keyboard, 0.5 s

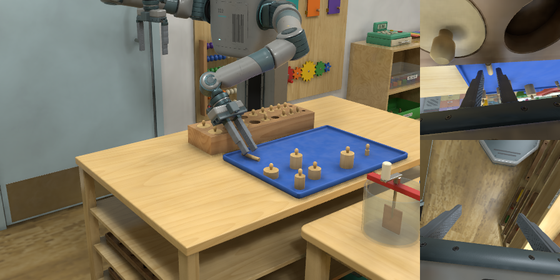R -242 414 2172, 0 100 0, 76 0 -66, 128. L 119 630 1584, 48 71 -51, 73 0 68, 28. Base. Camera 1432, 0 35 94, 100 1 0

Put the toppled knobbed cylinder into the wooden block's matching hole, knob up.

L> d1 f6
